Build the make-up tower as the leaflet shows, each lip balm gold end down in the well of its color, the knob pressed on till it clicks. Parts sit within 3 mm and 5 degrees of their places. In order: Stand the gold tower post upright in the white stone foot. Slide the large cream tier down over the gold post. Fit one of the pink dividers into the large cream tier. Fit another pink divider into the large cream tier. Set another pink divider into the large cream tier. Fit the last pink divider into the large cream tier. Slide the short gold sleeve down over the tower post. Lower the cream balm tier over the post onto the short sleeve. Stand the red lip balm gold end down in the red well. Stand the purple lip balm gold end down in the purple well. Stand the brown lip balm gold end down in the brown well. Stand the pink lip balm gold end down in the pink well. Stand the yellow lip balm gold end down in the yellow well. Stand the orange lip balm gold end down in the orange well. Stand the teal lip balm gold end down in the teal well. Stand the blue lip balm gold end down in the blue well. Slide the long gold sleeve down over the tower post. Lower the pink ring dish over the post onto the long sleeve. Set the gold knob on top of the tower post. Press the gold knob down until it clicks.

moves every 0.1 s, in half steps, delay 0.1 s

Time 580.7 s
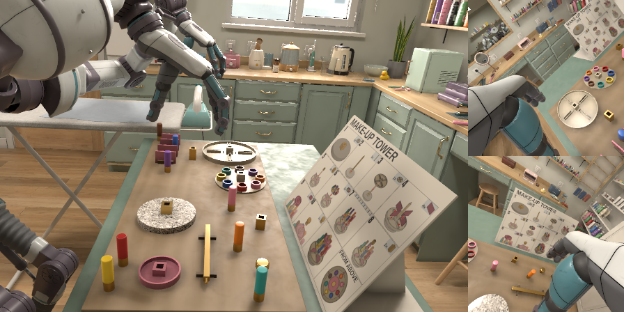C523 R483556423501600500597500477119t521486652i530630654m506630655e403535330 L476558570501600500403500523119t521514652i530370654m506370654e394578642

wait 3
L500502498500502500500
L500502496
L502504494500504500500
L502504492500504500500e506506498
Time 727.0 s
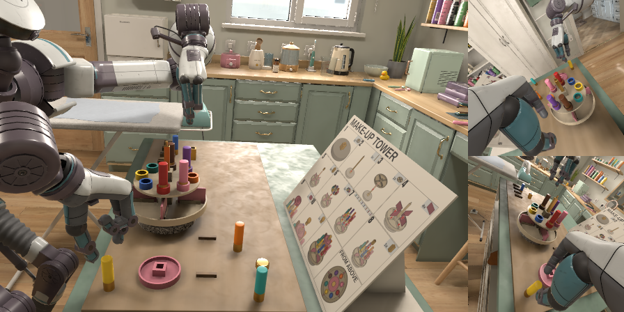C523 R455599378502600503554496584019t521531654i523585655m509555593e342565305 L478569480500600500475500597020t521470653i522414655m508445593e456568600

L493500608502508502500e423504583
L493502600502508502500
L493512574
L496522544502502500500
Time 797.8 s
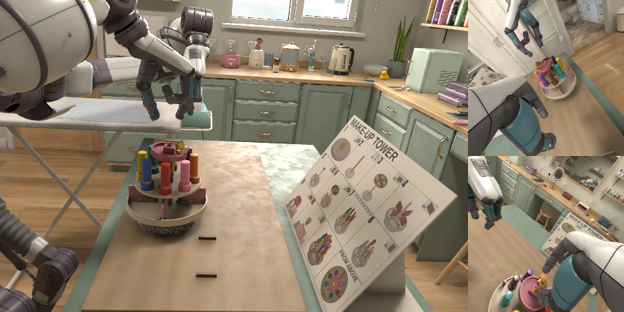C523 R471558439494599509593502536021t518530651i526587657m509554592e400542326 L476572506500600501482500598019t521470653i522415655m509445593e433568623

R520506494524460526500
R520506496524460524500i499499499
R520506498524460526500t501501501
R518506498524462526500i499499500
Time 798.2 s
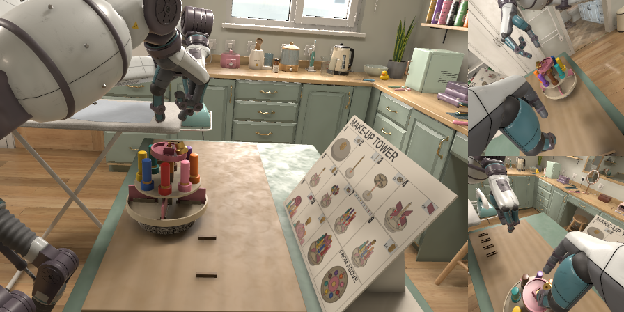C523 R474559438471594521576510564020t520530652i524586655m509554592e405553328 L476572506500600501482499598019t521470653i522415655m509445593e433568623

R518506498524462526500t501501500i499499500e548542534
R518508498524460526500t501501500e550538540
R520508498522460526500t501501500
R518508500522462524500
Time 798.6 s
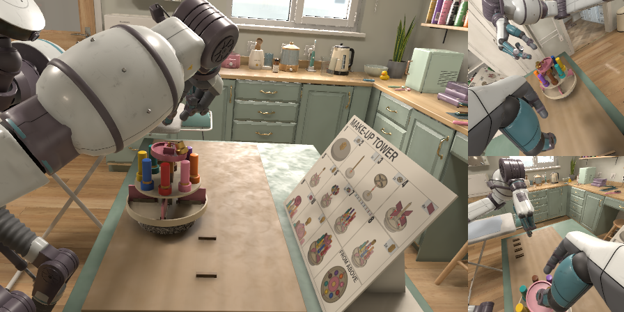C523 R477559437447581524552509585019t521531653i523585655m509554592e415563335 L476572506500600501482499598019t521470653i522415655m509445593e433568623

R514516500518468520500
R508530500510480514500
R502534500504490508500
R500520500
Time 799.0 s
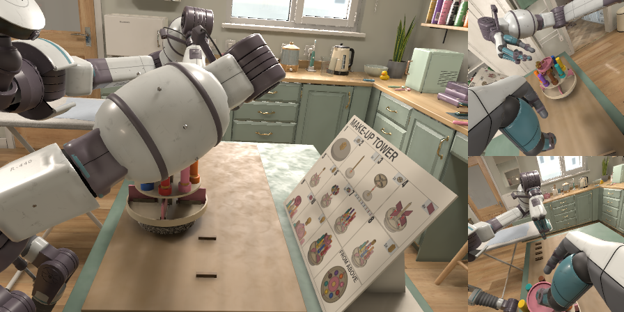C523 R479563437431570520530502595018t521531653i523585655m509554592e424571344 L476572506500600501482499598019t521470653i522415655m509445593e433567623

hold
hold
hold
hold
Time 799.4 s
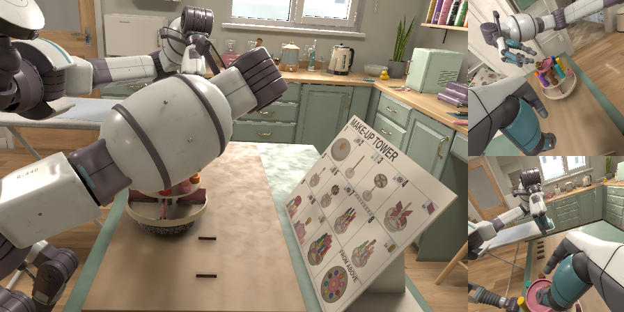C523 R479565437430568520529502596018t521531653i523585655m509554592e425573345 L476572506500600501482499598019t521470653i522415655m509445593e433567623

hold
R498516500500502500500
R498532500498504498500e490506488
R498536498498504498500
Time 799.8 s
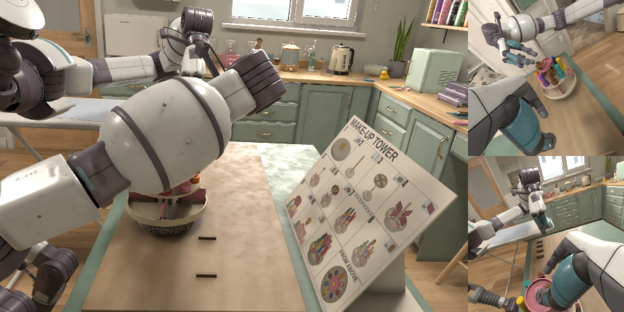C523 R479568437430569520530503595018t521531653i523585655m509554592e424573344 L476572506500600501482499598019t521470653i522415655m509445593e433567623

R500532498500504500500t500501500i500497499
R500528500t500504500i500493500
R500522500i500494500
R500512500t500504500i500495500
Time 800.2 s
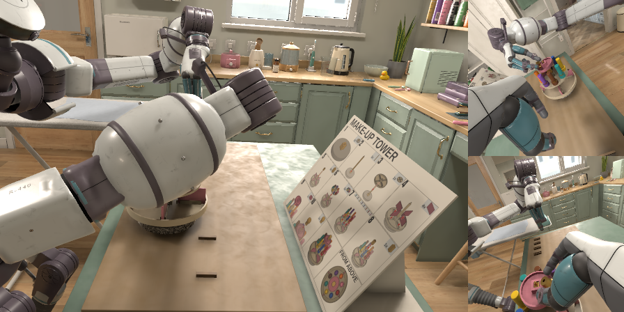C523 R479574437431569521532503595014t521533653i523581655m509554592e422576342 L476572506500600501482499598019t521470653i522415655m509445593e433568623

Rt500504500i501495500
Ri501494500
Rt500504500
Rt500504500i501494500
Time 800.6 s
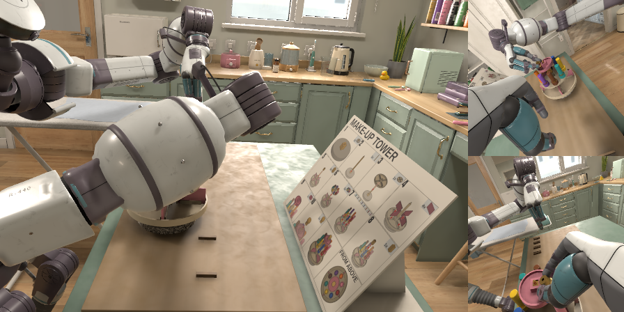C523 R479575437431569521532503595007t521538653i524575655m509554592e422577342 L476572506500600501482499598019t521470653i522415655m509445593e433568623

Rt500502500i500497499
Rt501505498i501493497m500500498
Rt501510497i502490496m500499496
Rt501511497i502489497
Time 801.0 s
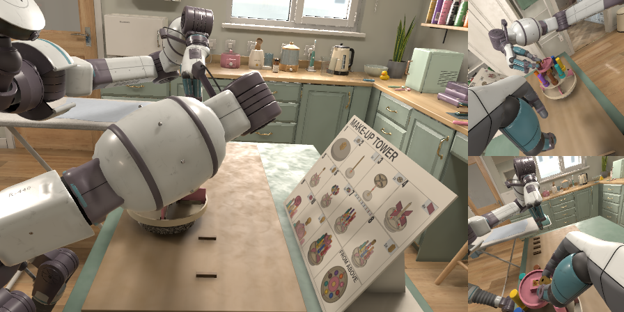C523 R479575437431569521532503595005t522538653i524573654m509554591e422577342 L476572506500600501482499598019t521470653i522415655m509445593e433568623

R500498500t501507498i501494498m500500496
R502490500t500505499i500496499m500500496
R504482500m500500496
R504474500m500500496
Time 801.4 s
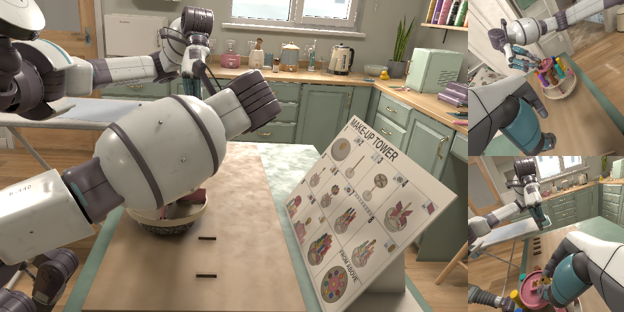C523 R479574437431569521532503595005t521538653i524573655m509554586e422577342 L476572506500600501482499598019t521470653i522415655m509445593e433568623

R504468500t501505499m500500496
R504464498e506476504
R504466498m500501498
R502478500
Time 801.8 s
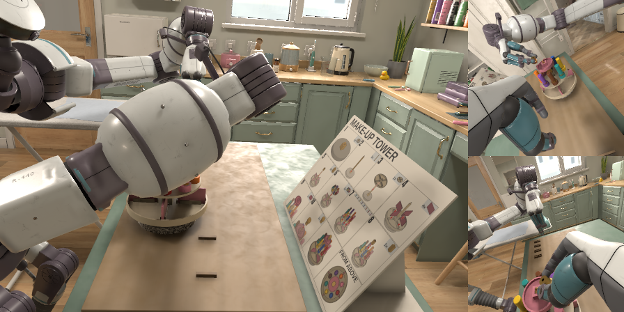C523 R480567437431569521532503595005t521538653i524573655m509554582e423573343 L476572506500600501482499598019t521470653i522415655m509445593e433568623

hold
hold
hold
hold
R494500486492508492500
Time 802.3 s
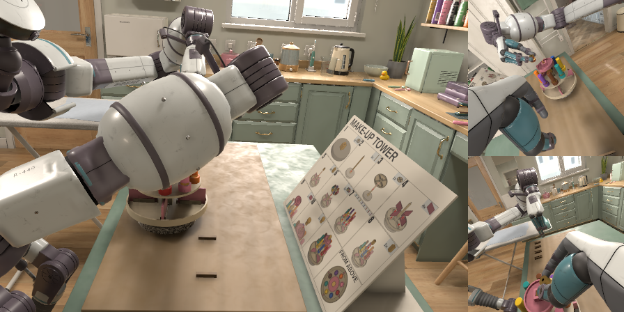C523 R480565437431569521532503595005t521538653i524573655m509555581e424572344 L476572506500600501482499598019t521470653i522415655m509445593e433568623

R488498472482516484500
R482494460472524478500i501494498
R480494452466530474500t501507498i501493498m500501499
R478494448464532470500t501508498i501492498m500501498e428446441
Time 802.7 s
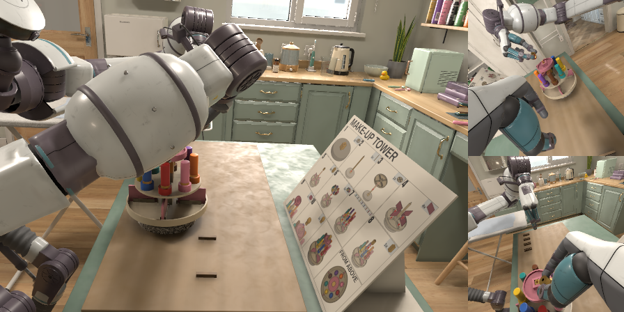C523 R478565428445582517549514586005t521538653i524573655m509555581e414564334 L476572506500600501482500598019t521470653i522415655m509445593e433568623

R478498448464532470500t501510497i501491497e426448445
R478504450464532470500t501511497i502489497
R480516450462532470500t501512497i502488496m500500499
R480526450462532470500
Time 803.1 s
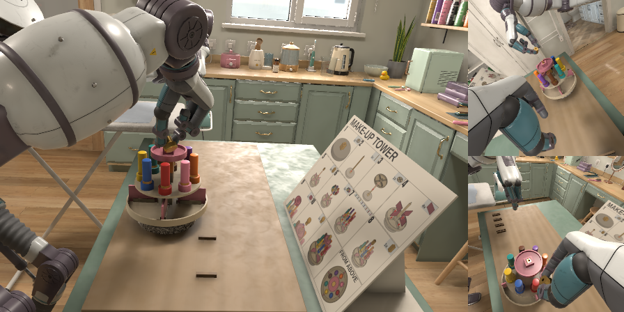C523 R475567418466594505569521569005t521539653i524573655m509556579e402557326 L476572506500600501482500598019t521470653i522415655m509445593e433568623

R480538450464532470500
R478552452464532470500
R480564452462532470500
R480576452462532472500e456502480
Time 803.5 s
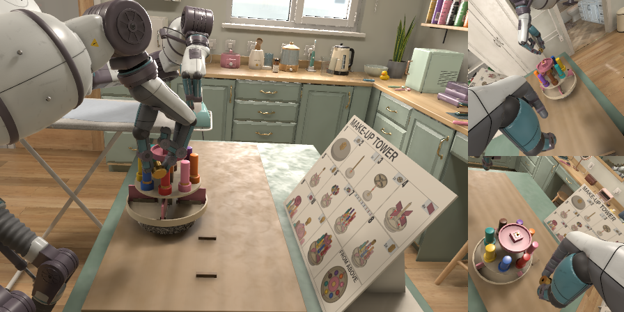C523 R471578405489598482590518540005t521539653i524572655m509556579e387554317 L476572506500600500482500598019t521470653i522415655m509445593e433568623

R480586452462532472500
R480594452462530472500
R482602452462530472500
R484602454462532472500e506540498
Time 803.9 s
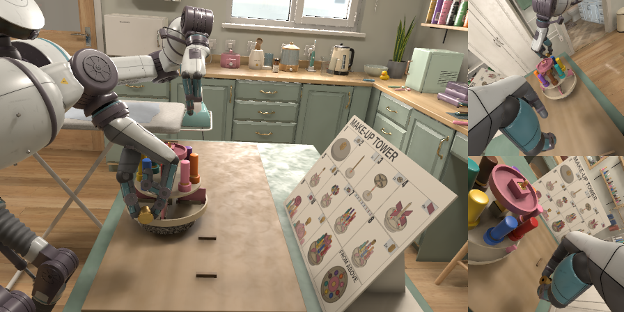C523 R468598393502590457599504514005t521539653i524572655m509556579e381559314 L476572506500600501482500598019t521470653i522415655m509445593e433567623

R486594460466528474500e518538508
R490574474476518482500e516534506
R494556486486510492500
R496538494
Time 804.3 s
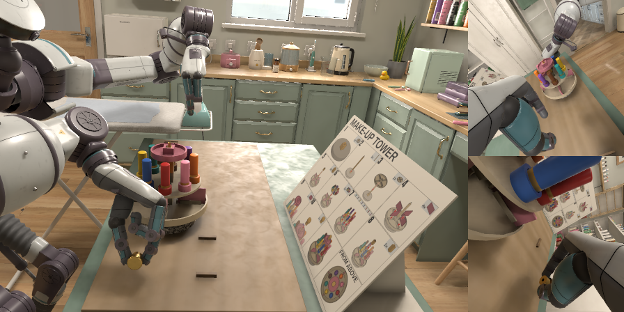C523 R466614386507581441600491499005t521539653i524572655m509556579e383567315 L476572506500600501482499598019t521470653i522415655m509445593e434568623

R500524498t502510497i502491497
R500512500498500500500t502506499i501495499
Rt501505499i500496499
Rm500500501
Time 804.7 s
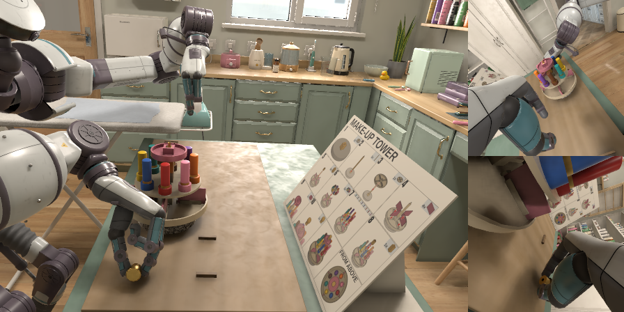C523 R466617385507580440600491499005t522539653i525573655m509556579e383568315 L476572506500600501482499598019t521470653i522415655m509445593e433568623

hold
Rm500499502
hold
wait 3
R500510500
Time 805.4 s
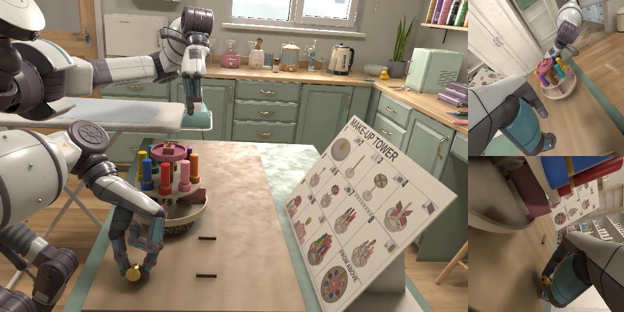C523 R466617385506580440600491499005t522539653i524573655m509555581e384568315 L476572506500600501482499598019t521470653i522415655m509445593e433568623

R500518500
R500518500
R502512500
hold
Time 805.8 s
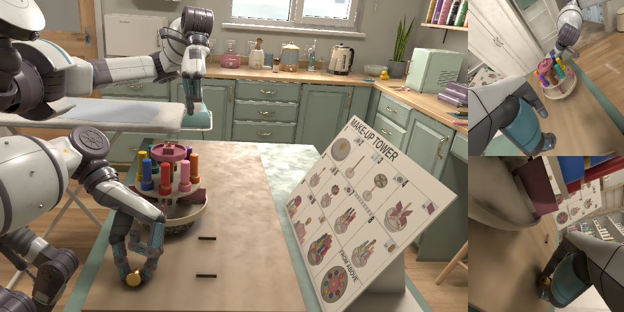C523 R466620386506580440600491499005t521539653i524573655m509555581e384570315 L476572506500600501482499598019t521470653i522415655m509445593e433568623

R500506498t502504499i501496499
Rt501501500i500499500
Rt501500500i500501500
Rt501499500
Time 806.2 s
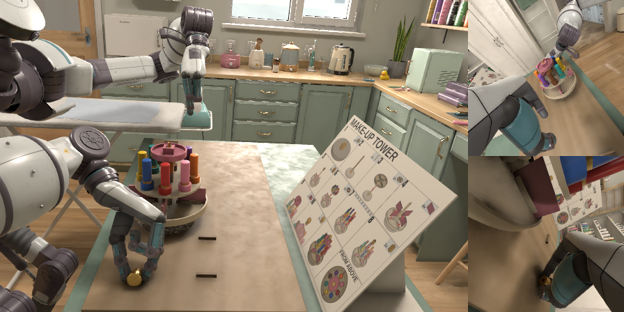C523 R466620386506580440600491498006t520539653i524575655m509555581e384570315 L476572506500600501482499598019t521470653i522415655m509445593e433568623

Rt501498500
Ri500501499
R500504498t501495501i499503500
Rt502491501i499509500m500500503
